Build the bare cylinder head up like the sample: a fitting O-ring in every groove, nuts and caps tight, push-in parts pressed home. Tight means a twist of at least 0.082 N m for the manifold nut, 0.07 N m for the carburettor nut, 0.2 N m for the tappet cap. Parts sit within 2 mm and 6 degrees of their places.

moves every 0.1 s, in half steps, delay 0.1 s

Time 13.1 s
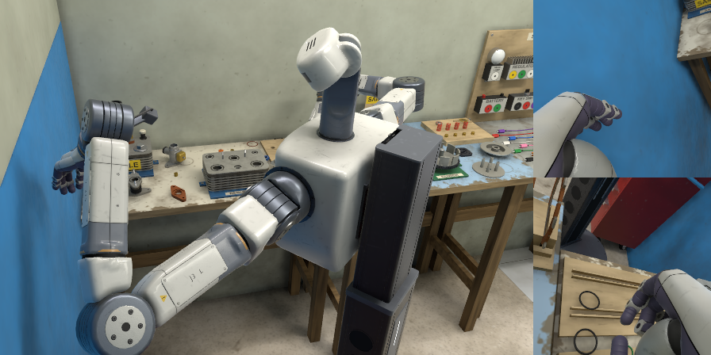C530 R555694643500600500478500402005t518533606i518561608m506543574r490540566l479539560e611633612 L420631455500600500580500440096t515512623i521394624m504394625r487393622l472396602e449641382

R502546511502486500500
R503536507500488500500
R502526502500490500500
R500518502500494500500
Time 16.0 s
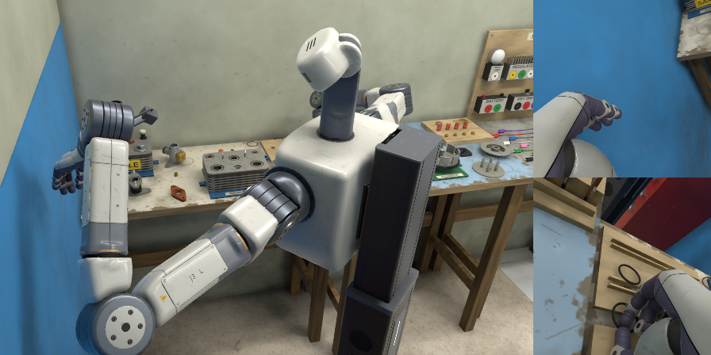C530 R556714645500600500492500400000t517541606i519556608m506543574r490540566l478539560e605639615 L420631454500600500580500440096t515512623i521394624m504394625r487393622l472396602e449641382

hold
Rm500500497r500500497
Rt500501500i500498499m500500497r500500497l500500498
Ri500499499m500500497l500500498
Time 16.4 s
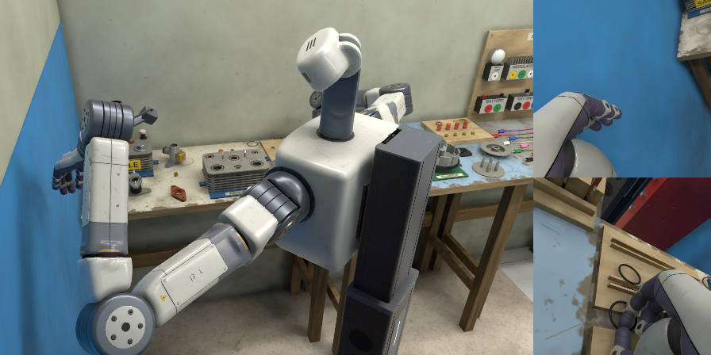C530 R556714645500600500492500400000t518541605i519555607m506543571r490540563l479539557e605639615 L420631454500600500580500440096t515512623i521394624m504394625r487393622l472396602e449641382

Rm500500497r500501498l500501498
hold
hold
R500496500
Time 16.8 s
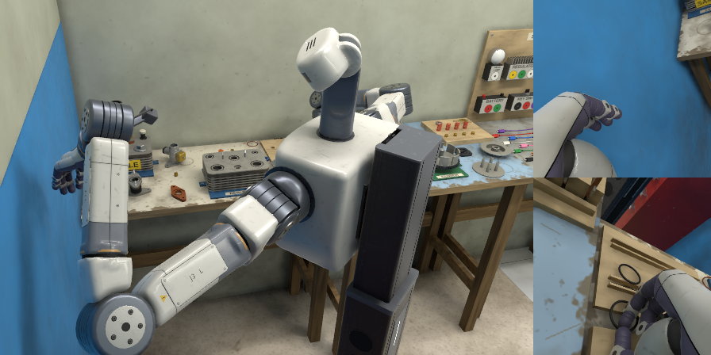C530 R556714645500600500492500400000t518541605i519555607m506544567r490541560l479540555e605639615 L420631454500600500580500440096t515512623i521394624m504394625r487393622l472396602e449641382

R500488500
R500480500
R500478500m500500501
R500476500
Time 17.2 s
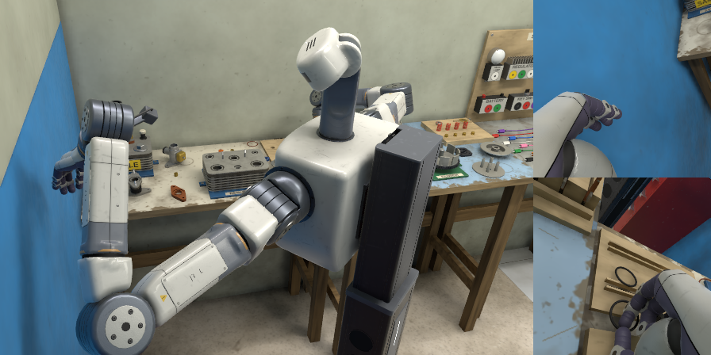C530 R556711645500600500492500400000t518541605i519555607m506544567r490541560l479540555e605639615 L420631455500600500580500440096t515512623i521394624m504394625r487393622l472396602e449641382

R500476500
R502484500
hold
Ri500499500
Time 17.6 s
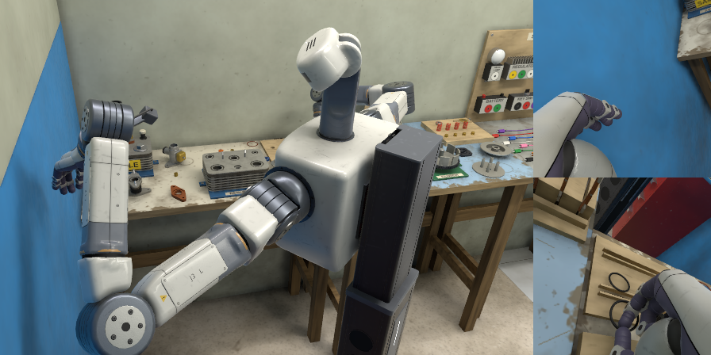C530 R556707645500600500492500400000t518541605i519555607m507543568r490541560l479540555e606638614 L420631454500600500580500440096t515512623i521394624m504394625r487393622l472396602e449641382

R498500500
hold
hold
Ri500498499e500492502
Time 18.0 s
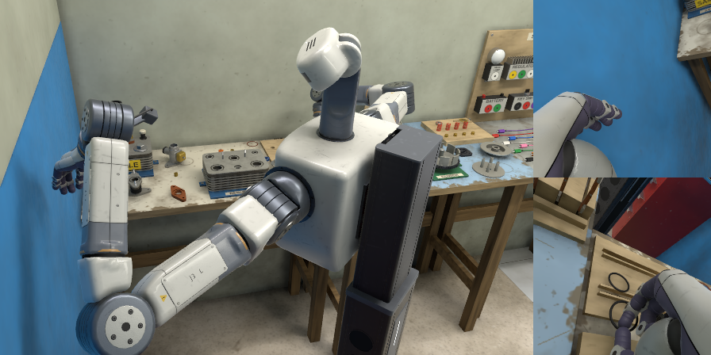C530 R556707645500600500492500400000t518541605i519555608m507543568r490541560l479540555e606638614 L420631455500600500580500440096t515512623i521394624m504394625r487393622l472396602e449641382

hold
hold
Re498490502 Le498500500
hold
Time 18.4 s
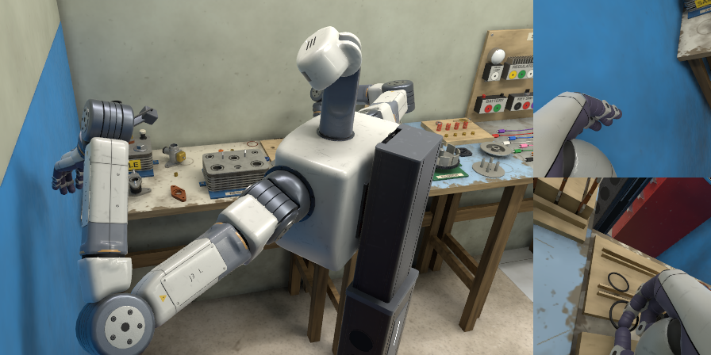C530 R556707645500600500492500400000t518541605i519555608m507543568r490541560l479540555e606637614 L420631455500600500580500440096t515512623i521394624m504394625r487393622l472396602e448641382

Re498486502 Le498500500
hold
hold
Re498488502 Le498500500
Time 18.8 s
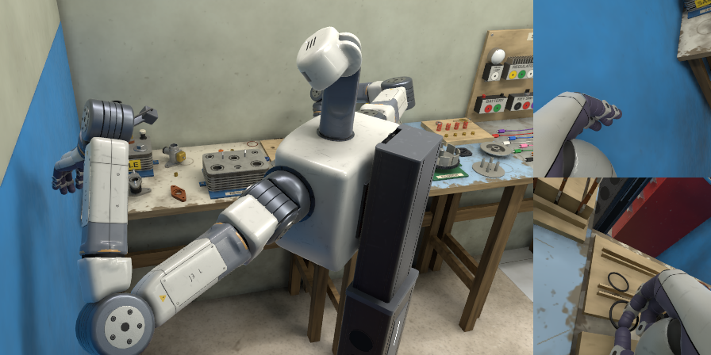C530 R556707645500600500492500400000t518541605i519555608m507543568r490541560l479540555e606634615 L420630454500600500580500440096t515512623i521394624m504394625r487393622l472396602e448641382

hold
Re496484501 Le498500500
hold
Re496486501 Le498500500
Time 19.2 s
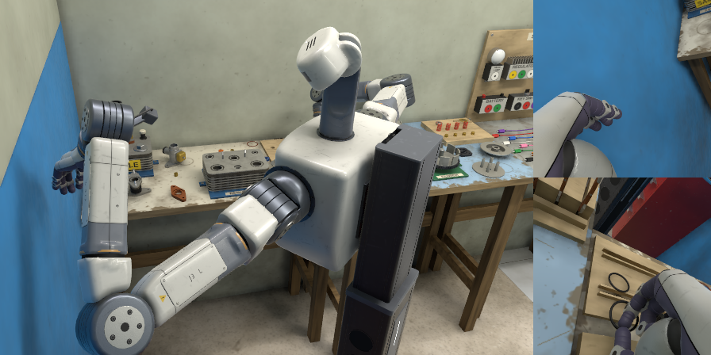C530 R556707645500600500492500400000t518541605i519555608m507543568r490541560l479540555e605632615 L420631455500600500580500440096t515512623i521394624m504394625r487393622l472396602e448641382

Le505494495
Re493482503 Le505494493
hold
Re494488501
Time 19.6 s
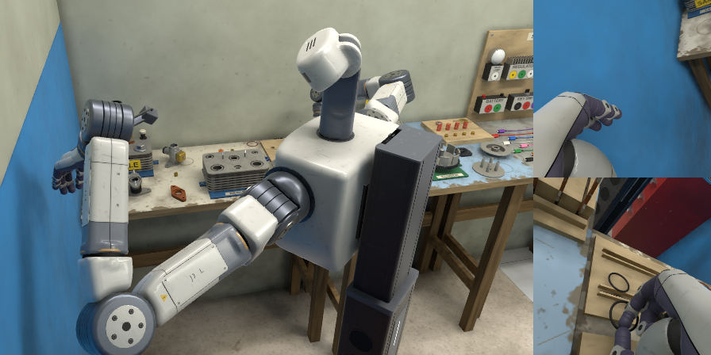C530 R556707645500600500492500400000t518541605i519555608m507543568r490541560l479540555e604630616 L420630455500600500580500440096t515512623i521394624m504394625r487393622l472396602e449640382

hold
hold
hold
R494488497500502500500
R485474495500504500500
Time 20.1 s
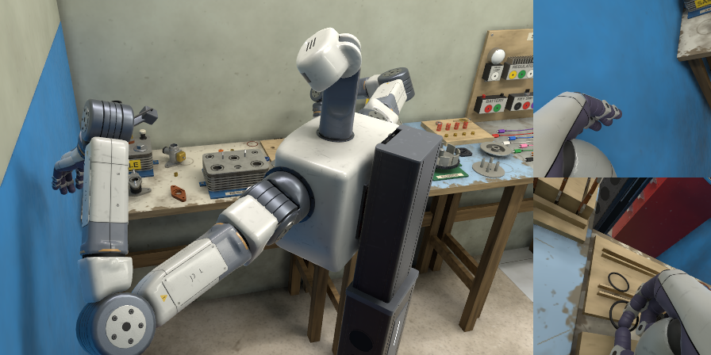C530 R556707645500600500492500400000t518541605i519555608m507543568r490541560l479540555e603628616 L420631455500600500580500440096t515512623i521394624m504394625r487393622l472396602e449640382

R464464488500508500500e506504499
R443462480500512500500e500506502
R422464472500516500500e485500507
R404466467500518500500e473498514
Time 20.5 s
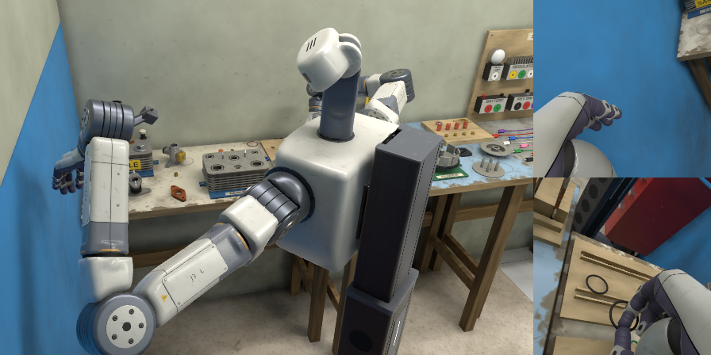C530 R549701643500600500487500401000t518541605i519555608m507543568r490541560l479540555e604629616 L420630454500600500580500440096t515512623i521394624m504394625r487393622l472396602e449640382

R393468463500518500500e467500515
R391468461500520500500e459494515
R391468461500520502500t500502499e453484516
R391466461500520502500t500503498m500501499r500501499
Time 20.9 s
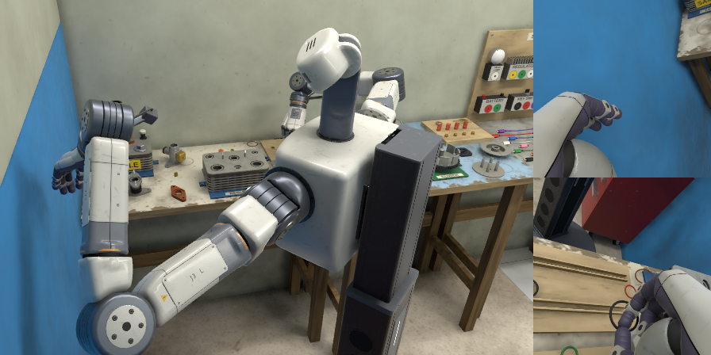C530 R529694636500600500474501403000t518541605i519555608m507543568r490541560l479540555e597628618 L420630455500600500580500440096t515512623i521394624m504394625r487393622l472396602e449640382

R391468461500520502500i500498499m500501498l500500499
R391470463500520500500r500501498l500501498
R391470463500518500500t501503498i501497499m500500498r499501498
R393474463500518502500t501504498m500500498r499501498l500501498e430474508
